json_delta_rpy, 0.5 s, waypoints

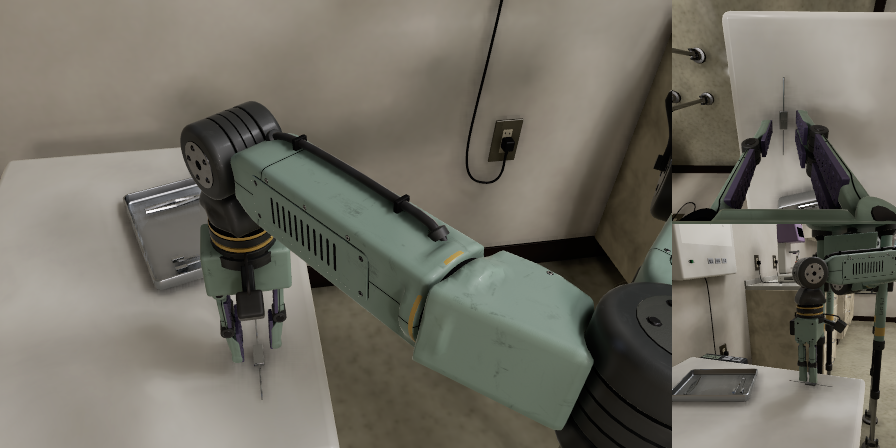R 696 -35 739, 0 0 -100, 100 0 0, 30. Camera 683 414 1277, -13 -75 -65, -99 16 1

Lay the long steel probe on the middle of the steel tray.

{"arm": {"position": {"x": 0.0, "y": -0.1, "z": -20.8}, "rotation": {"roll": 0.0, "pitch": 0.0, "yaw": -0.5}}}
